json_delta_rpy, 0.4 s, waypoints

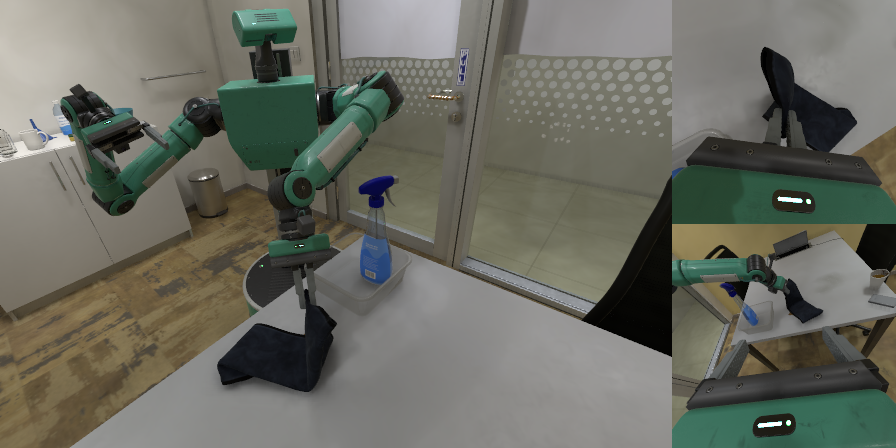R 560 -246 1102, 53 72 -43, 75 -64 -16, 110. L 848 118 886, 50 6 -86, 12 -99 0, 8. Camera 1304 172 1322, -86 2 -51, 6 100 -6

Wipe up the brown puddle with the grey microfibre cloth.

{"right": {"position": {"x": 0.0, "y": 0.1, "z": 0.0}, "rotation": {"roll": 0.0, "pitch": -0.1, "yaw": 0.0}}, "left": {"position": {"x": -1.3, "y": -32.6, "z": -70.9}, "rotation": {"roll": -0.2, "pitch": 0.7, "yaw": -0.1}}}
